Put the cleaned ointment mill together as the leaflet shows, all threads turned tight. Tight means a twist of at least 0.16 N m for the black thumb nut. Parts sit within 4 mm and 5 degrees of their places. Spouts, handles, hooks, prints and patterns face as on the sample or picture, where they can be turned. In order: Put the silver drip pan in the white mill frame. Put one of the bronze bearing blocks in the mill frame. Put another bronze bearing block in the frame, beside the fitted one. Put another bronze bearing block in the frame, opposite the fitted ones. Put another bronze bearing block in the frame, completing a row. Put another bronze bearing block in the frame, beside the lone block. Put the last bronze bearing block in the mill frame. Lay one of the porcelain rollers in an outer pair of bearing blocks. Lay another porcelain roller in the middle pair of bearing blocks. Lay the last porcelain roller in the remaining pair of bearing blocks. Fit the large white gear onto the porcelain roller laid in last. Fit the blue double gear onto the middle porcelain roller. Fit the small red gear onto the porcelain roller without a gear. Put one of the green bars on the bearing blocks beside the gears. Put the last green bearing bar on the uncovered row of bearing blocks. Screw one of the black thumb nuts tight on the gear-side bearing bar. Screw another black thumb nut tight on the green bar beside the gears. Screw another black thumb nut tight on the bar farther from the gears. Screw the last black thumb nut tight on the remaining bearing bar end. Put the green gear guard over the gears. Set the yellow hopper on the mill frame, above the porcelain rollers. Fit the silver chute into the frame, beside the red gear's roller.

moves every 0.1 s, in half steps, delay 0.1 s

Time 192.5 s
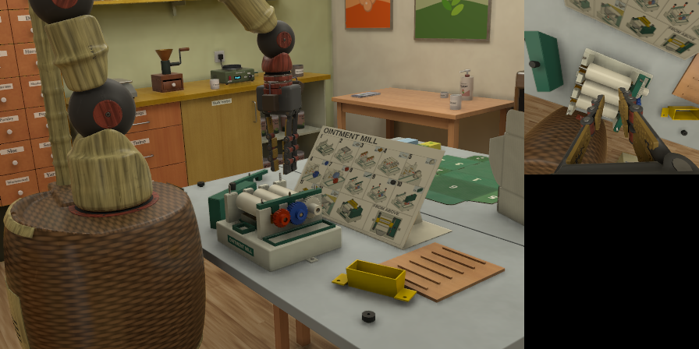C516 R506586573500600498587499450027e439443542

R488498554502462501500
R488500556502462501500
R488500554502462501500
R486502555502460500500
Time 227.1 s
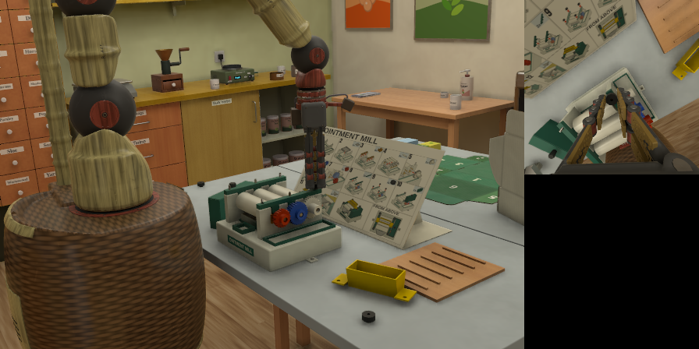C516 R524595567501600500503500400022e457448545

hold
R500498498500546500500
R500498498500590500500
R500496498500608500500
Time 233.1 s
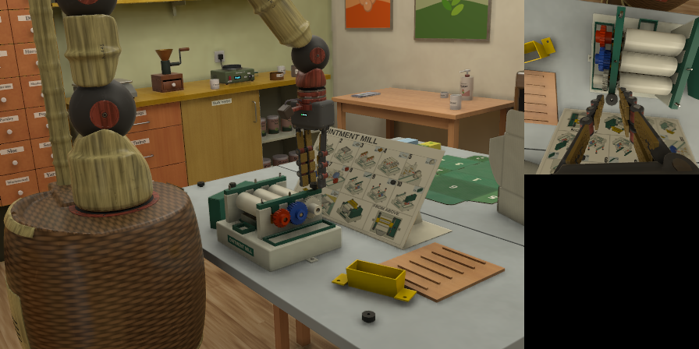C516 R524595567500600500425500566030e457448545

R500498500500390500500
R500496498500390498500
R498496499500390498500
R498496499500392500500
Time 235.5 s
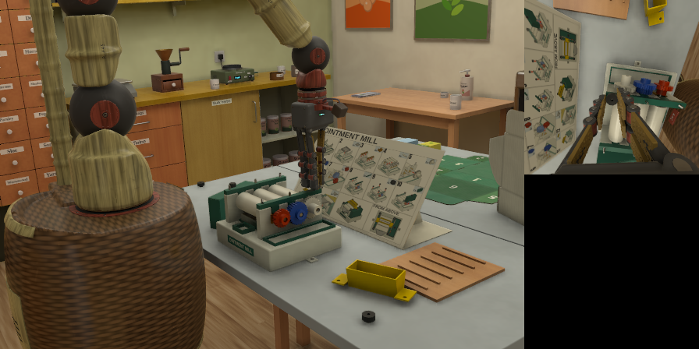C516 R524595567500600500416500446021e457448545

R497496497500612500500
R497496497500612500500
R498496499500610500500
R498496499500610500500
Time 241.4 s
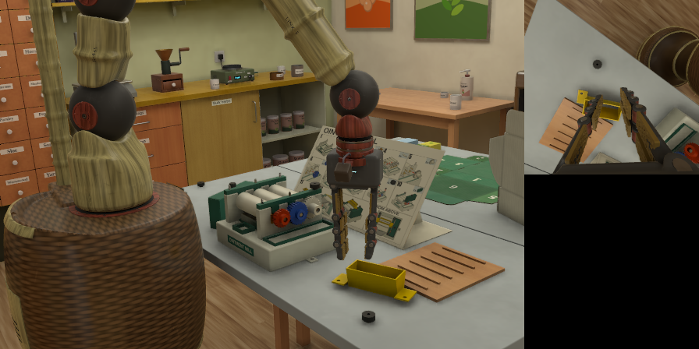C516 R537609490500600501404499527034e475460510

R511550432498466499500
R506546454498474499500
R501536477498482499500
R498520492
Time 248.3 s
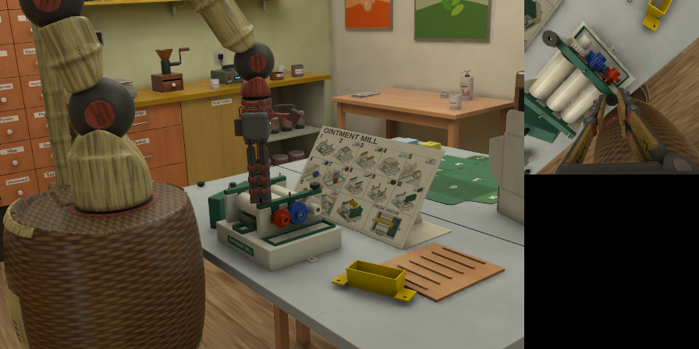C516 R494595547500600500488500401021e433442535

hold
hold
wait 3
R499498496500546498500
R499498496500590498500
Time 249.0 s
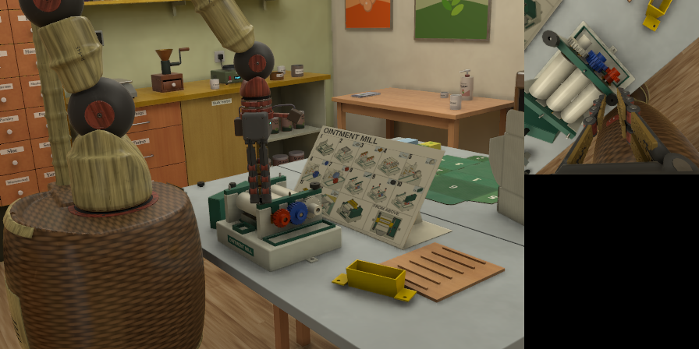C516 R494595547500600500488500401021e433442535

R499498496502608500500
R499498496502610500500
R497498497500610500500
R497498497500610500500
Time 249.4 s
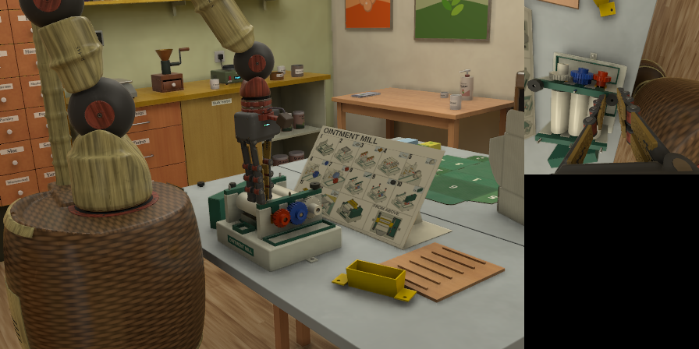C516 R494595547500600500419500442021e433442535

R497496497500610500500
R498496499500610500500
R498496499500610500500
R498496499500604500500
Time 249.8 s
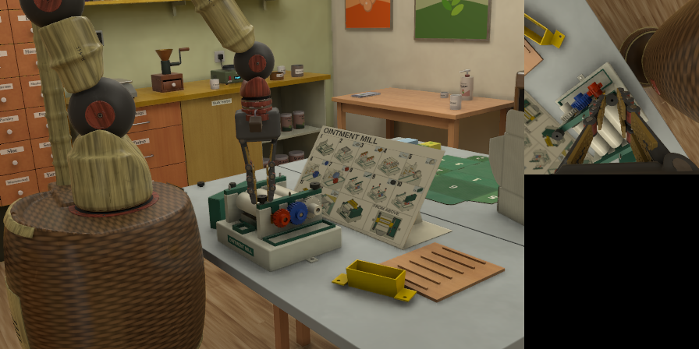C516 R494595547500600500402500519021e433442535

R498496499500578498500
R498496499500552498500
R498496499500540500500
R498496499500536500500
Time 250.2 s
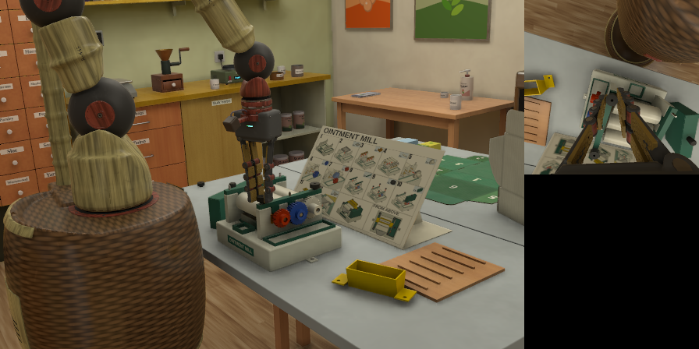C516 R494595547500600500425500566021e433442535

R498496499500536498500
R498496499500540500500
R498496499500566500500
R498496499500594500500
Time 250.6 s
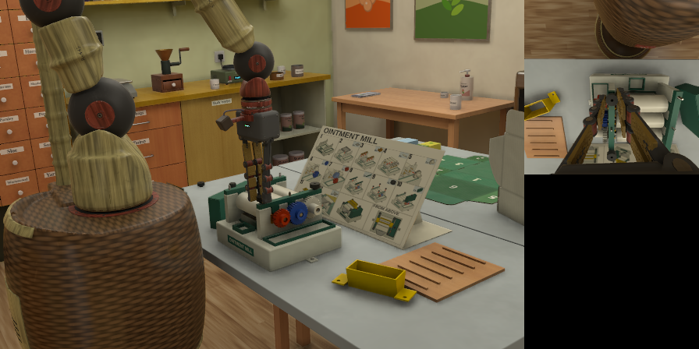C516 R494595547500600500449500586021e433442535

R498496500500606500500
R498496500500608500500
R498496500502610500500
R498496500500610500500
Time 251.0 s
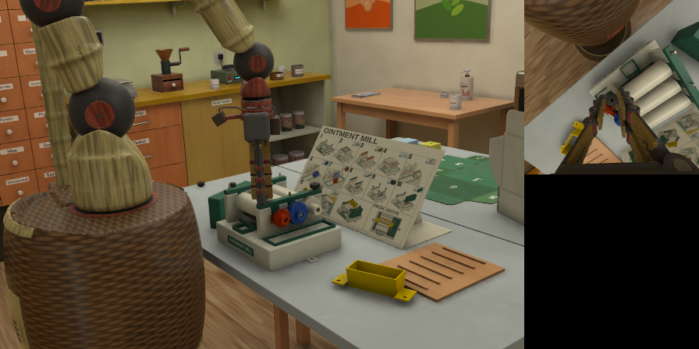C516 R494595547500600500514500599021e433442535

R498496500500610500500
R500496500501610498500
R500496500500610498500
R500496500500608500500
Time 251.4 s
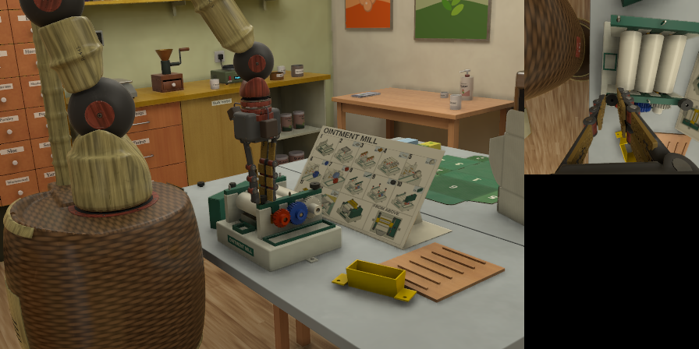C516 R494595547500600499587500549021e433442535

R500496500501608498500
R500496500501610498500
R500496498502610500500
R500496498500610498500
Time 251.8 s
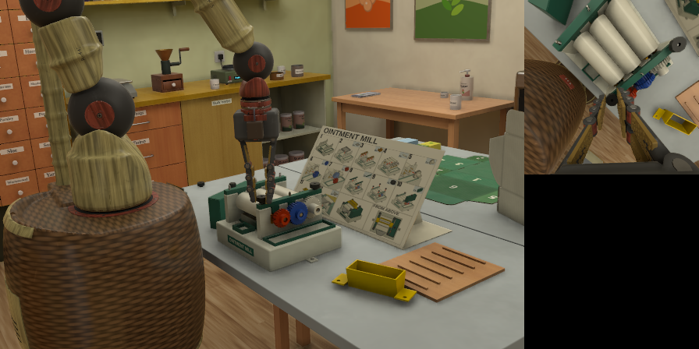C516 R493595547500600500595500470021e433442535

R500496498500610498500
R500496498502602500510
R500496498500564500508
hold
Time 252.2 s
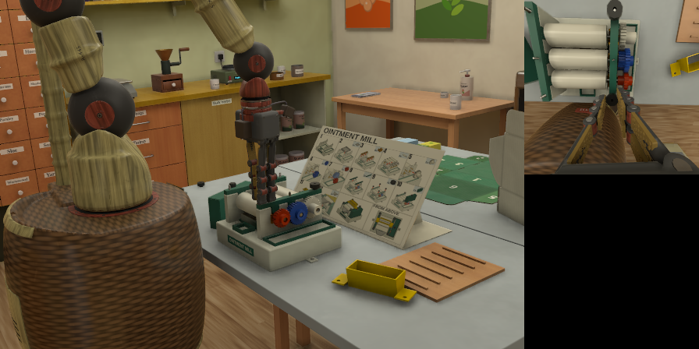C516 R494595547500600500554500416021e433442535

hold
R500498498500492498500
R498498499500454500500
R498498499500414500500
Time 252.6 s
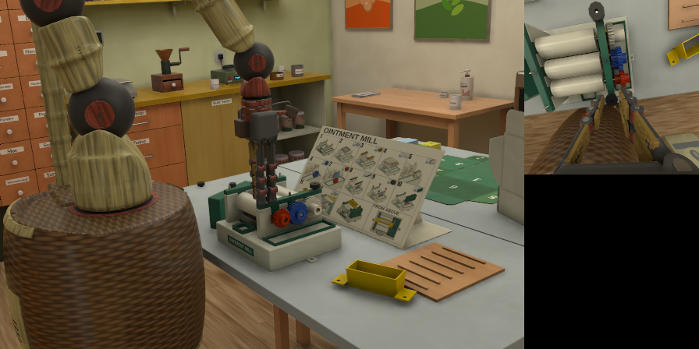C516 R494595547501600499551499414029e433442535

R500498498500394500500
R498498499500390500500
R498496499500390500500
R500496498500390500500
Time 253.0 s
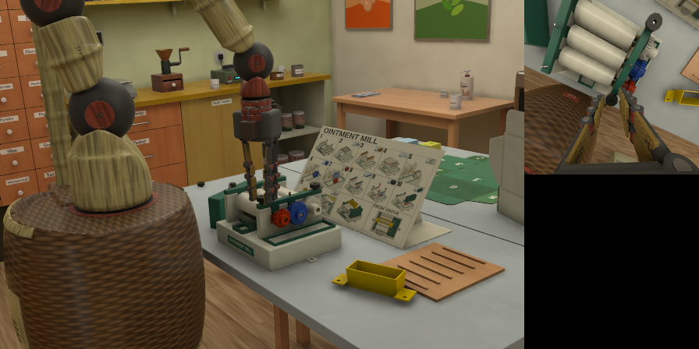C516 R494595547501600499597499474029e433442535

R500498498500390500500
R500498498500392500500
R498498499500392500500
R498496499500390500500
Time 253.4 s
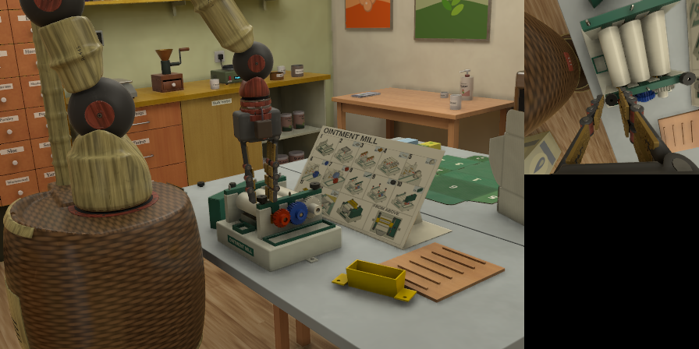C516 R494595547501600500590500544029e433442535

R498496499500390500500
R500498498500390500500
R500498498498390500500
R500498498498390500500
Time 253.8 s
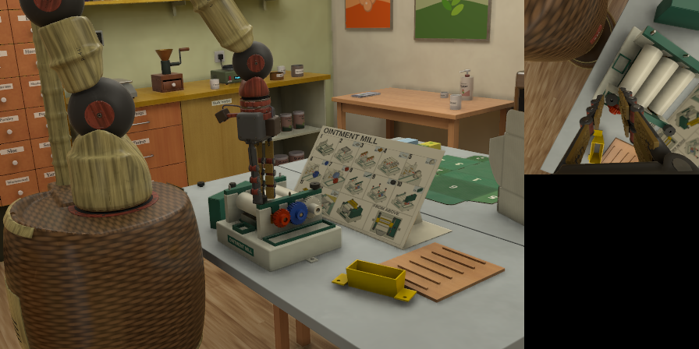C516 R494595547501600500520500598029e433442535

R500498498500390500500
R500498498500390500500
R498496499500390500500
R498496500500390500500
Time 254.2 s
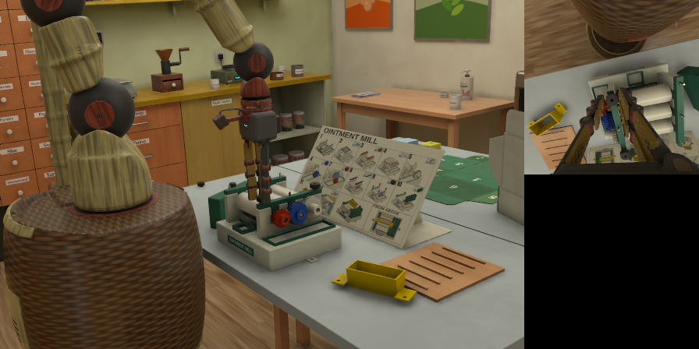C516 R494595547500600500451501587029e433442535

R500498498500390500500
R500498498500390500500
R500498498500390500500
R498498499500392500500
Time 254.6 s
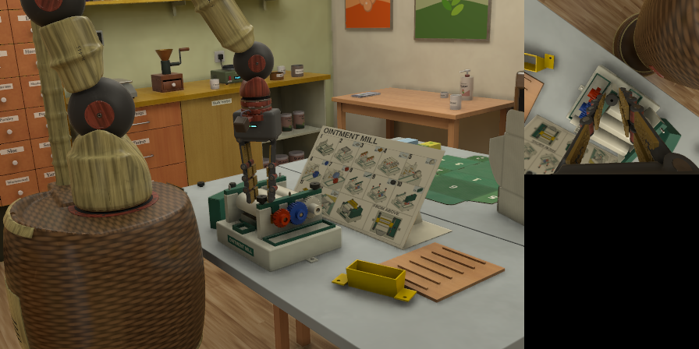C516 R494595547500600500401500513029e433442535

R498498499500392500500
R498496499500390498500
R500496500500390498500
R500498500500390500500
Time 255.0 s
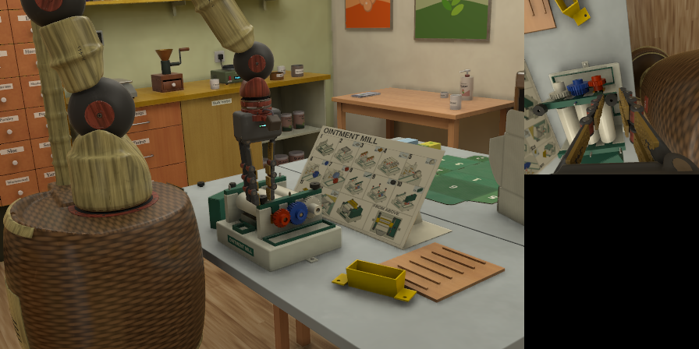C516 R494595547500600500416500445029e433441535

R500498498500390500500
R500498498500398500482
R498496499500436500500
hold
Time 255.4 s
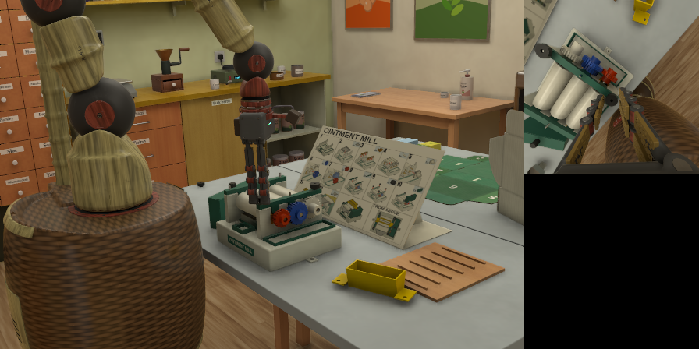C516 R494595547500600500481500402029e433441535

hold
R500498498500500500500
hold
hold
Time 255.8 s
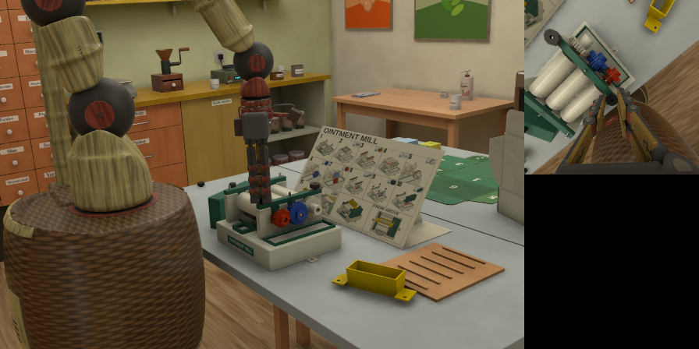C516 R494595547500600500491500400022e433441535

hold
hold
R500498498500546500500
R500498498500590500500
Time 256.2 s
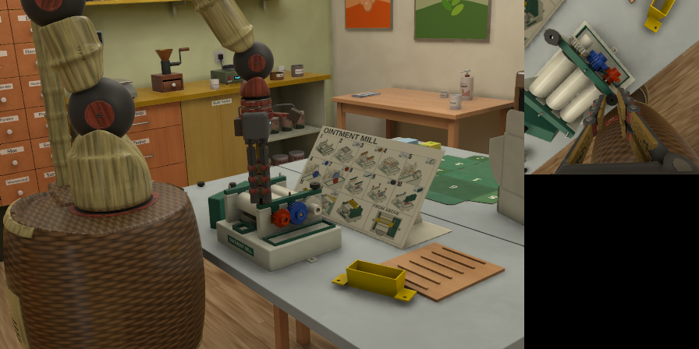C516 R494595547500600500491500400021e433441535

R500498498500608500500
R498498499500610500500
R498498499500610500500
R498498499500610500500
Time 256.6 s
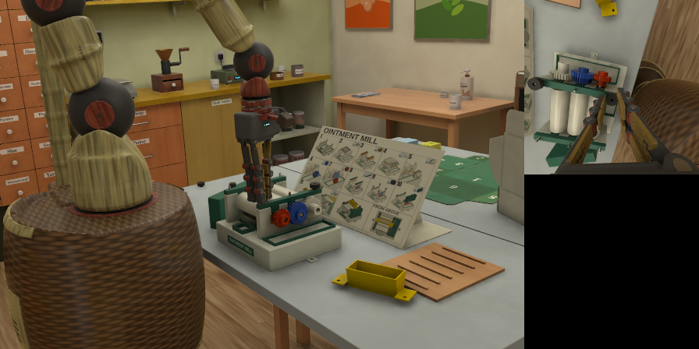C516 R494595547500600500420500440021e433441535

R498498499500610500500
R498498499500606500500
R498498499500580500500
R498498499500552500500
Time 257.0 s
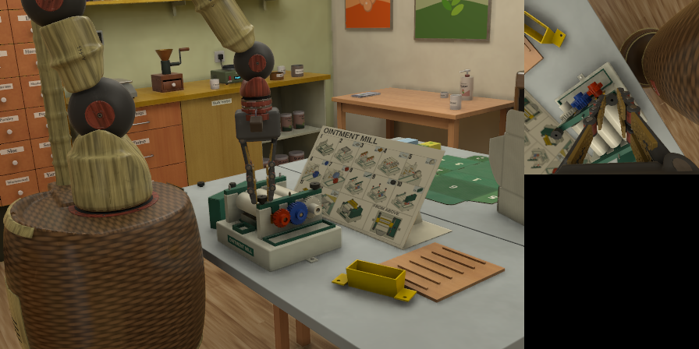C516 R494595547500600500401500514021e433441535

R498498499500538500500
R498498499500536500500
R498498499500536498500
R498498499500542498500
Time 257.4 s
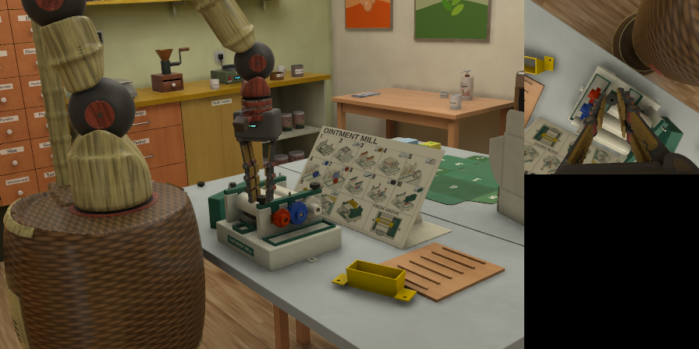C516 R494595547500600500409500543021e433441535

R498498499500566500500
R498498499500594500500e498504499
R498498499500606498500
R498498499500610500500
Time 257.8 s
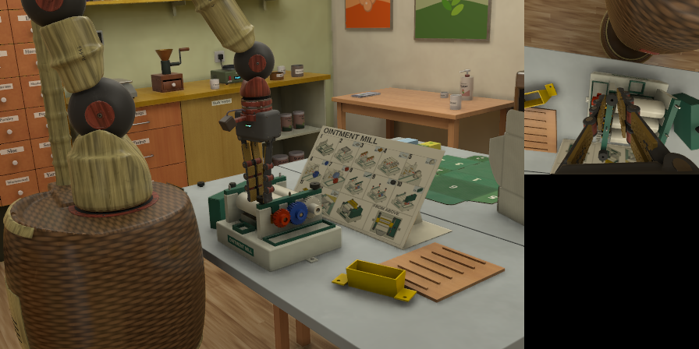C516 R494595547500600500446500584021e432442535

R498498500500610500500
R498498500500610500500
R498498500500610500500
R498498500500610500500
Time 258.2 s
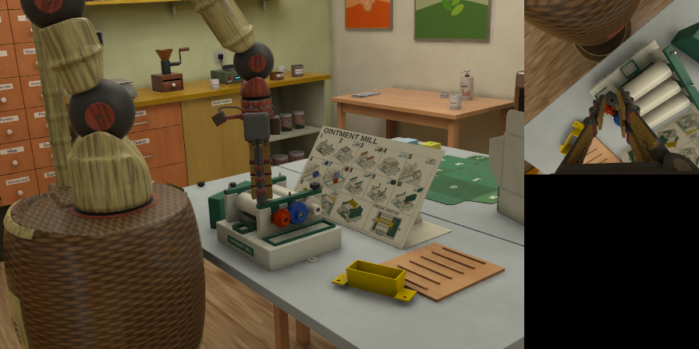C516 R494595547500600500524500597021e433442535

R498498500500610500500
R500498500500610500500
R500496500500610500500
R500496500500610500500
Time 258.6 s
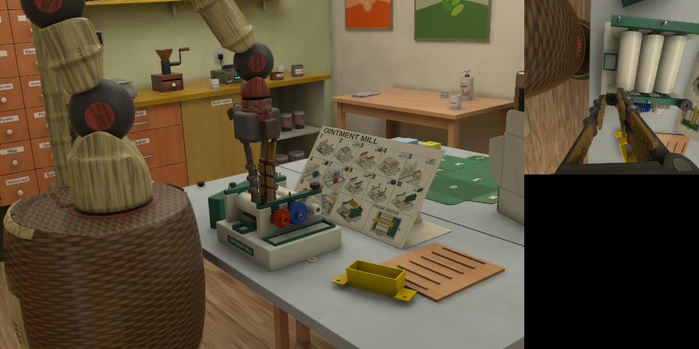C516 R494595547500600500582500558021e433442535

R500496498500610500500
R500496498500610500500
R500496498500610500500
R500496498502610500500
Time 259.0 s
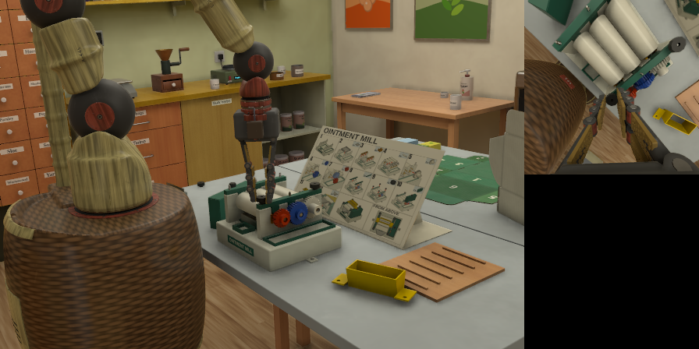C516 R494595547500600499595500470021e433442535

R500496498502610500500
R500496498500604500510
R500496498500564500508
R500496498500524500500
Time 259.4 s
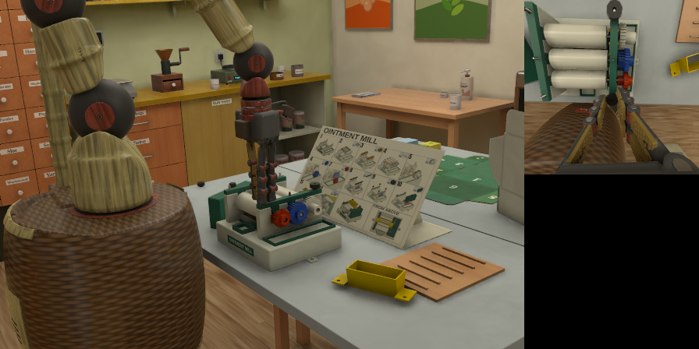C516 R494595547500600500549500413021e433442535

hold
R500496498500490500500
R500498498500454500500
R498498499500414500500
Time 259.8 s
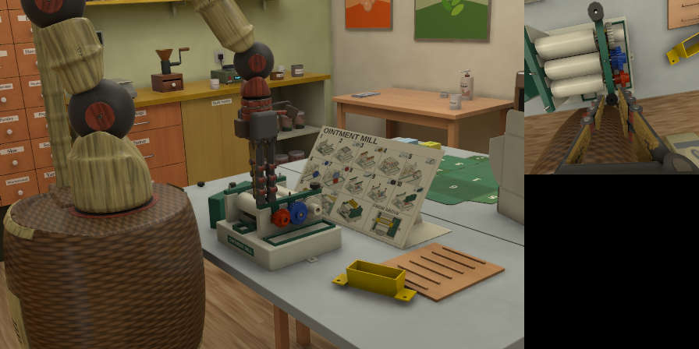C516 R494595547500600499551500414029e433442535

R498498499500394500500
R498498499500390500500
R500498498500390500500
R500498498500390500500
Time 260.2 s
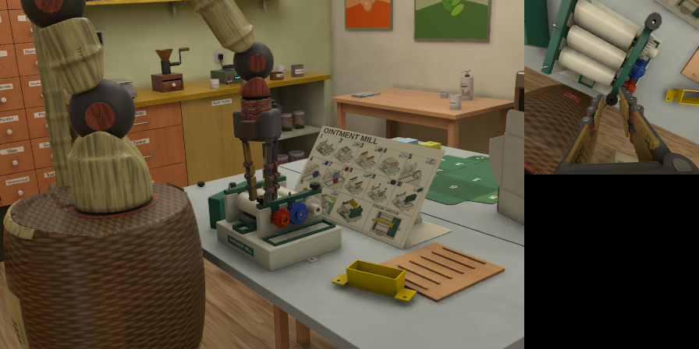C516 R494595547500600499596500474029e433442535

R500498498500390500500
R498498499500392500500
R498496499500392500500
R498496499500390500500
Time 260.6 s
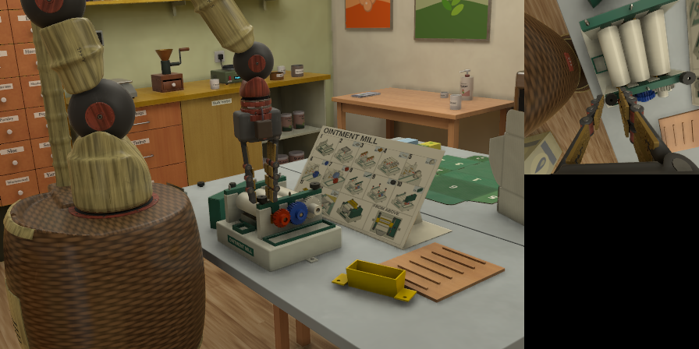C516 R494595547501600499586500552029e433442535

R498498499500390500500
R500498498500390500500
R500498498500390500500
R500498498500390500500
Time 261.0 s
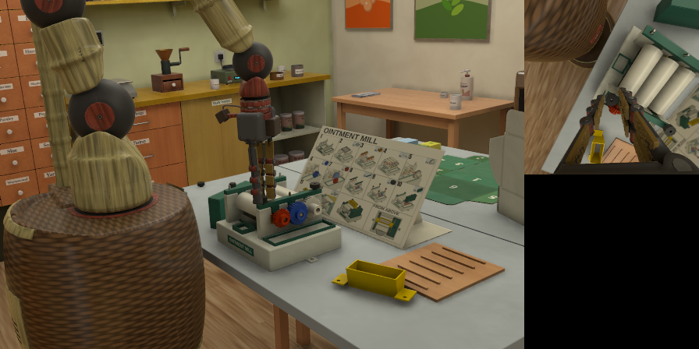C516 R494595547501600500530500595029e433442535

R498498499498390500500
R498496499498390500500
R498496499500390500500
R500498498500390500500
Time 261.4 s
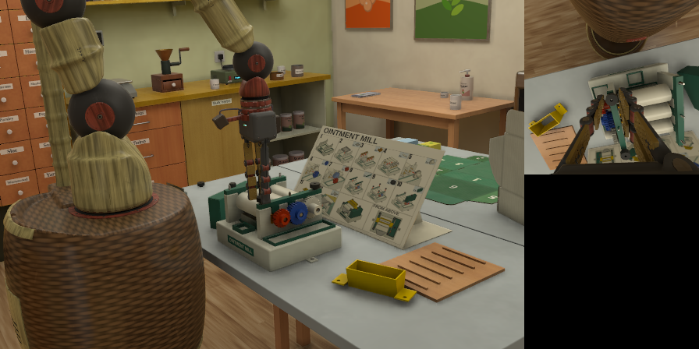C516 R494595547500600499451501587029e433442535

R500498498500390500500
R500498498500390500500
R498498499500392500500
R498498499500392500500
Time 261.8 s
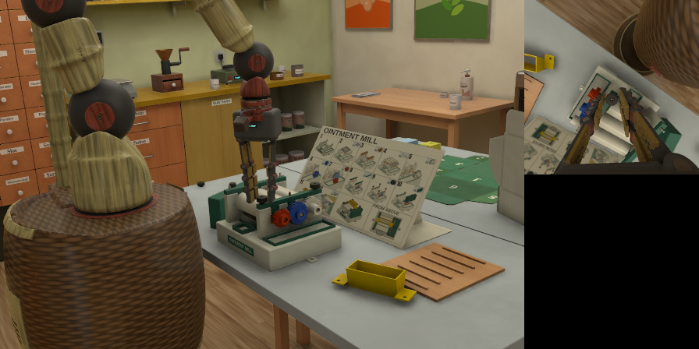C516 R494595547500600500403500524029e433442535

R498498499500390500500
R500498500500390500500
R500498500500390500500
R500496498500390498500
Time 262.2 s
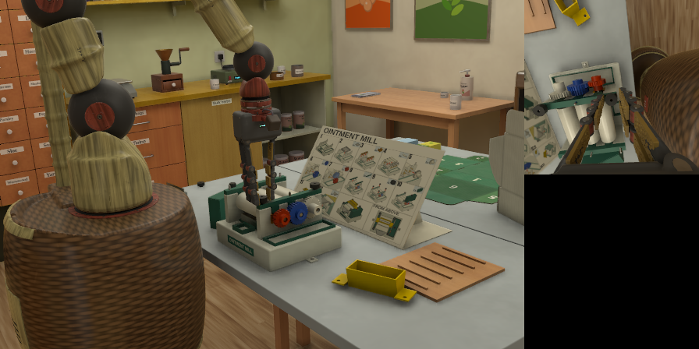C516 R494595547500600500422500438029e433442535

R498496499500390498500
R498496499500398500482
R500498498500436500500
R500498498
